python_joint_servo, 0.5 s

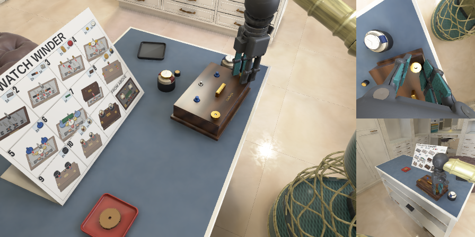R joints 108 51 97 122 111 101 -133, 574 -169 85, 0 1 -100, -43 90 1, 33. Torso joints 407. Base. Camera 768 518 653, 0 -65 -76, -100 -4 3
arm.servo_j([1.890, 0.899, 1.685, 2.121, 1.941, 1.766, -2.317])
arm.gripper.move(0.033)
torso.move(0.407)
base.move(0.000, 0.000, 0.000)

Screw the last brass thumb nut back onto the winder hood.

arm.servo_j([1.850, 0.896, 1.737, 2.122, 1.931, 1.792, -2.762])
arm.gripper.move(0.009)
torso.move(0.406)
